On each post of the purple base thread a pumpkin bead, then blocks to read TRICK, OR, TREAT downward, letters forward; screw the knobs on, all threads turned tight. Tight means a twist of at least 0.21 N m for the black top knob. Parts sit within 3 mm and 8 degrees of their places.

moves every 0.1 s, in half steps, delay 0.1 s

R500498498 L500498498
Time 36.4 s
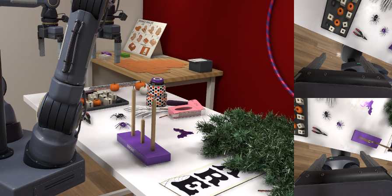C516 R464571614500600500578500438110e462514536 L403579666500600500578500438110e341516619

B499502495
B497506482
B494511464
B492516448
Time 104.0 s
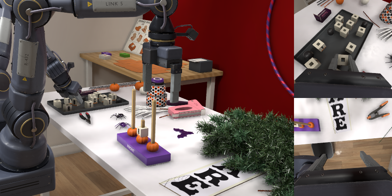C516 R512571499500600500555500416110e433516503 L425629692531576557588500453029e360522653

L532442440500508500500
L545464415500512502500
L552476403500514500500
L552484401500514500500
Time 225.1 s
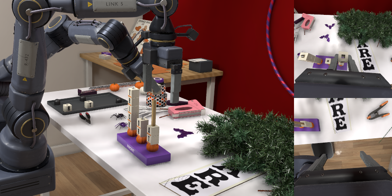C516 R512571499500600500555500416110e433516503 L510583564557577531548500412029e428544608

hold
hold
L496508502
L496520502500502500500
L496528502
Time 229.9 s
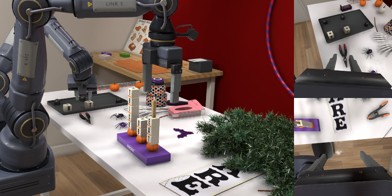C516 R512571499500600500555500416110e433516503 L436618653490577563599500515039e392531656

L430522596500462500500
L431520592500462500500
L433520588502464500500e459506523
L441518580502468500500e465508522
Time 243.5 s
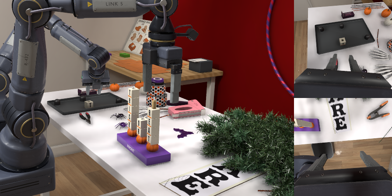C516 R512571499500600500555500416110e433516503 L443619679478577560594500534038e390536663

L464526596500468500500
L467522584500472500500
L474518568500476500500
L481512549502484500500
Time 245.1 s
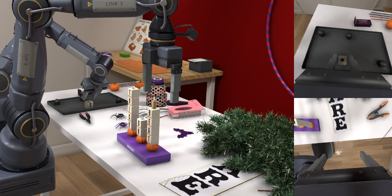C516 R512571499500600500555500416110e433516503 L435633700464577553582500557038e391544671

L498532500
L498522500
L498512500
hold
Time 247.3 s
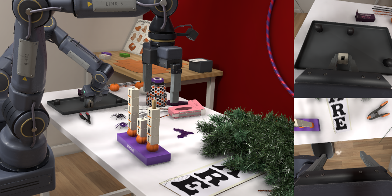C516 R512571499500600500555500416110e433516503 L435639700463576553582500557030e394548672

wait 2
L498498500500500500504
hold
L498488500
L498470500
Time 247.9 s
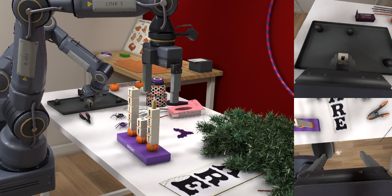C516 R512571499500600500555500416110e433516503 L435639700463576553582500557029e394548672

L500444496
L504422492500504500500
L513416477500512500500e475462478
L523428456500526500500e481466477
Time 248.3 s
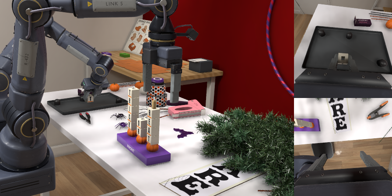C516 R512571499500600500555500416110e433516503 L436629700464577553583500556029e391542669

L532446440500536500500
L538456434500538500500
L538464432500538500500
L540466431500538500500
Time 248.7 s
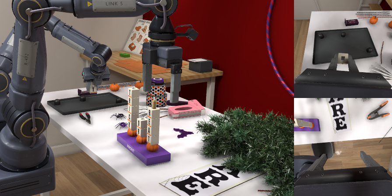C516 R512571499500600500555500416110e433516503 L442617689477576560593500536029e387535664

L540466431500540500500
L540464431500540500500e497486484
L536464434500538500500
L536466432500538500500
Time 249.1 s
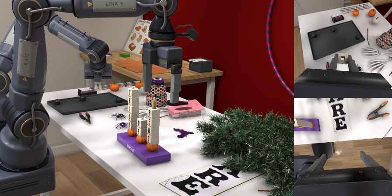C516 R512571499500600500555500416110e433516503 L452609673496576565600500505029e387531659

L540466429498540500500
L538464430498540500500
L538464430500540498500
L538464430500540498500e503494490
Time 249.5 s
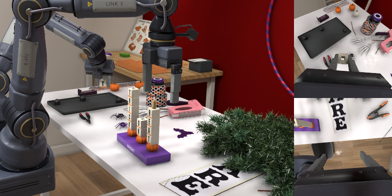C516 R512571499500600500555500416110e433516503 L460602659514577562597500477029e387528654

L540466429500538500500e507498492
L540464429500538500500e509498491
L538464426500540500500e507498490
L536464428500540500500
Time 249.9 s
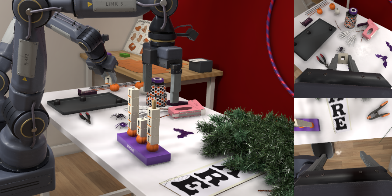C516 R512571499500600500555500416110e433516503 L468596646529577557589500455029e388527653

L536466428500540500500
L538466428498540498500
L538464426498540498500
L539464421500540500500e526506492
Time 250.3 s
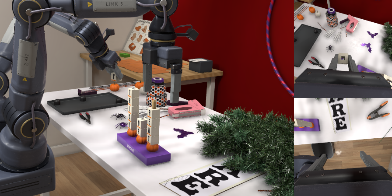C516 R512571499500600500555500416110e433516503 L476589631544577547573500431029e390527651

L543466411500536500500e541510487
L546474405500530500500e555514477
L552480397500524498500e568518460
L552492399500514498500e575520445
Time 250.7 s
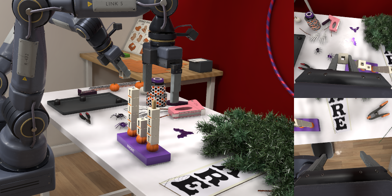C516 R512571499500600500555500416110e433516503 L485582613554577534553500415029e398529647

L552498397e578524431
L552502397e577526421
L552502397e571530412
L552502399e562532406
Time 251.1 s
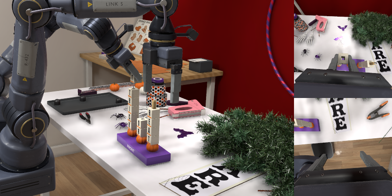C516 R512571499500600500555500416110e433516503 L498582589556577531548500412029e417535629

L548502407e553534409
L545502413e545534409
L534500432e531528424
L523500451e521522445
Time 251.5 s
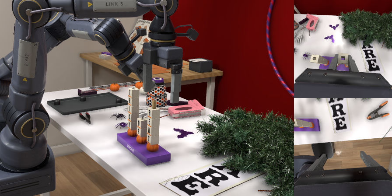C516 R512571499500600500555500416110e433516503 L507583572556577531548500412029e425540615

L512498473
L503498490
hold
hold
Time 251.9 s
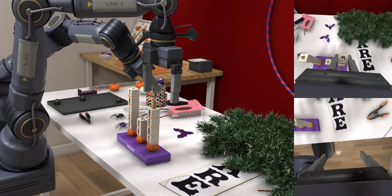C516 R512571499500600500555500416110e433516503 L511583565557577531548500412029e428543607

hold
hold
L496498502
L494498502
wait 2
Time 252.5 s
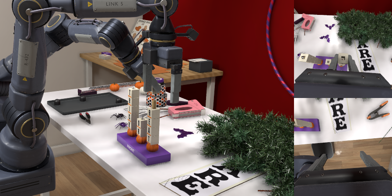C516 R512571499500600500555500416110e433516503 L510583565557577531548500412029e427543607

hold
L496510500
L496522500500502500500
L498528500
L498530500
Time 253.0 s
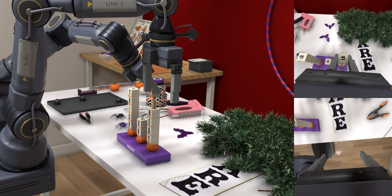C516 R512571499500600500555500416110e433516503 L510586565557577530547500412029e428543608

L496534500
L496538500
L496534500
L496524500
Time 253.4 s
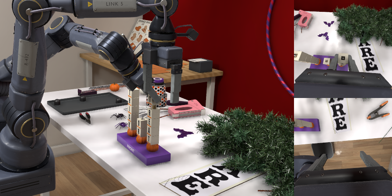C516 R512571499500600500555500416110e433516503 L511594565557577530547500412029e429545609

L496512500
hold
hold
hold
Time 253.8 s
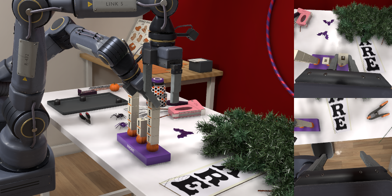C516 R512571499500600500555500416110e433516503 L511596565557577530547500412029e429546609

hold
hold
L496496498
hold
hold
hold
L496498498500500500511
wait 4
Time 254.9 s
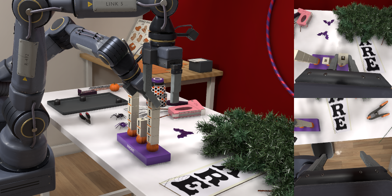C516 R512571499500600500555500416110e433516503 L511596565557577530547500412032e429546609

L496498502
L488496499
L471492488e496496502
L447488481
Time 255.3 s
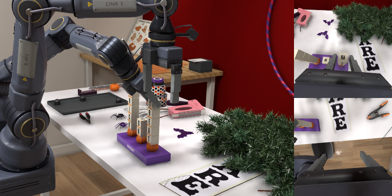C516 R512571499500600500555500416110e433516503 L510595564557577530547500412040e429545609

L421486483498498502500
L413488511496496504500
L419492555494494508500
L431498590495492510500e463472588
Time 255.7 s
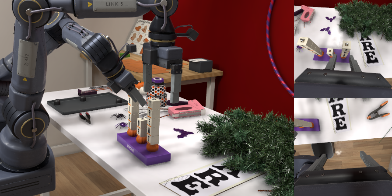C516 R512571499500600500555500416110e433516503 L494593564555578530548499412040e423538616

L438500604495490510500e458478595
L438502606493490512500e449478591
L438500608493490512500e439478588
L438500606495490510500e435480582
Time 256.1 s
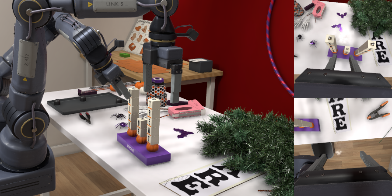C516 R512571499500600500555500416110e433516503 L484593581548582529553499415040e415534631

L438502606495490510500e427484579
L436506606493490510500e420484573
L436510604493490510500e414486565
L434514602493490510500e409488558
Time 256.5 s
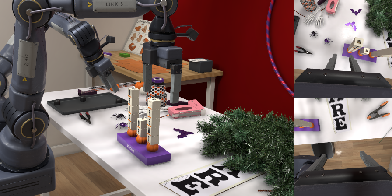C516 R512571499500600500555500416110e433516503 L470594605540587528559499419040e396529650

L434520596493492510500e407490548
L434522594491492511500e404490538
L432524596491490509500e400490528
L433524592493490508500e401490514
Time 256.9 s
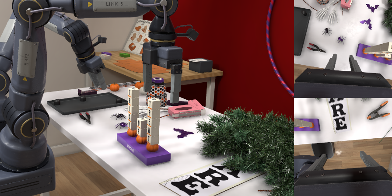C516 R512571499500600500555500416110e434516503 L457598625532591525564498423040e376527659

L432526596493490508500e400490502
L433526592493492508500e409490492
L431526592491492509500e417488481
L433524592491492509500e428488474
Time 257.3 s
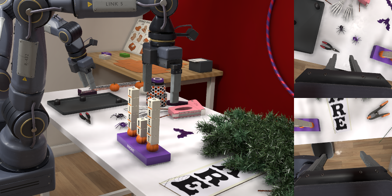C516 R512571499500600500555500416110e434516503 L445603642526594522568498427040e360526658

L432524594493490508500e440490474
L432526594493490508500e452492475
L431526592493490508500e463496482
L432526594491492509500e471502492
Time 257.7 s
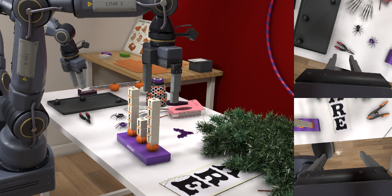C516 R512571499500600500555500416110e434516503 L432609661519597517572497431040e347523653

L432526594491492509500e476508503
L433524592493492508500e479516515
L431524592493490508500e480522525
L431524592493490508500e480528531
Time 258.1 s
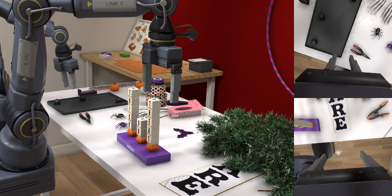C516 R512571499500600500555500416110e434516503 L418614680513599511576497436040e342525653

L432526594493490508500e480532537
L433526592493492510500e482538541
L435524590493492508500e485540543
L435524586493492508500e486542541
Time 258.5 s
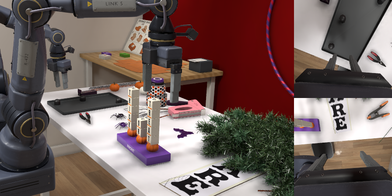C516 R512571500500600500555500416110e434516503 L405619699506600506581498441040e337531661

L443520578494492508500e490538537
L456516561496494506500e494532530
L468510542498496504500
L479506523498498502500
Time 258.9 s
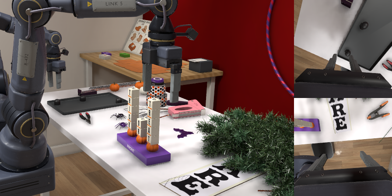C516 R512571500500600500555500416110e434516503 L392624717501600501584500445040e335540669

hold
hold
L498498498
hold
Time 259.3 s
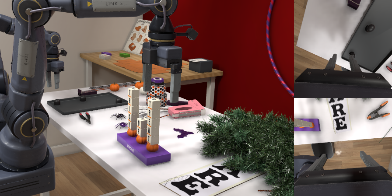C516 R512571500500600500555500416110e434516503 L391625719500600500584500446040e335541670

B500496500
B500484500
B500472500
B500468500
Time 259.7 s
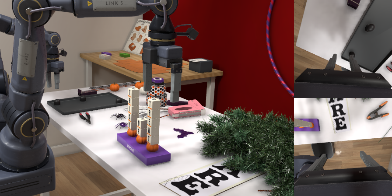C516 R512570499500600499555499416110e435516501 L391626717500600500584499446040e336541668

B499478499
hold
hold
hold
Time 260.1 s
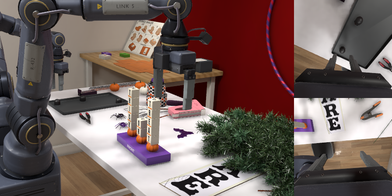C516 R518571488500600500555500416110e440516493 L398624708500600500584500446040e341541660

hold
hold
hold
hold
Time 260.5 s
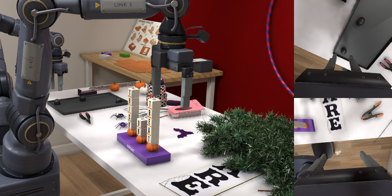C516 R517571490500600500555500416110e439516493 L397625709500600500584500446040e341541660

hold
L500508498
L500518496
L500522496
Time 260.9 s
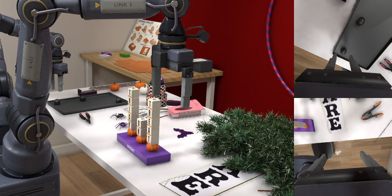C516 R517571490500600500555500416110e439516493 L397626709500600500584500446040e341541660

L500516498
L500508498
hold
hold
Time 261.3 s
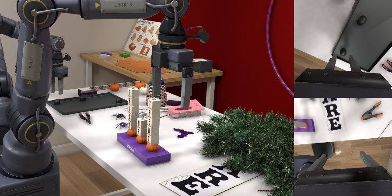C516 R517571490500600500555500416110e439516493 L397629709500600500584500446040e341543662

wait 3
L500500498
L502500498
hold
hold
L498498498
L498500498
L498514498500498500500
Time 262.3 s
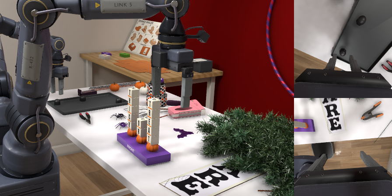C516 R517571490500600500555500416110e439516493 L398629709500600500584500446040e341543662

L498532496
L498542496500498500500
L498542498
L498532498
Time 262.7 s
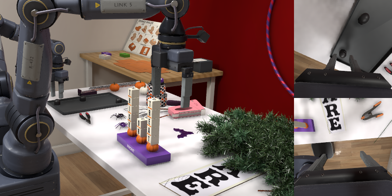C516 R517571490500600500555500416110e439516493 L397635708500600500585500447040e341545664

L498522500
L498512498
hold
L498498498
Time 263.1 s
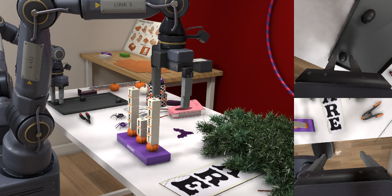C516 R517571490500600500555500416110e439516493 L397641708500600500585500447040e342547666

hold
L498498500500500500495
Le496506502
L500498498
L500498498502500500495
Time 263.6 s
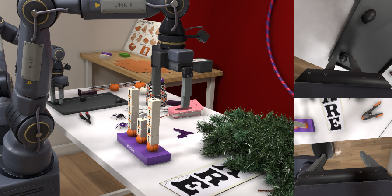C516 R517571490500600500555500416110e439516493 L397641708500600500585500447035e341547666

hold
L498498498500500500495
hold
L498498498500500500495
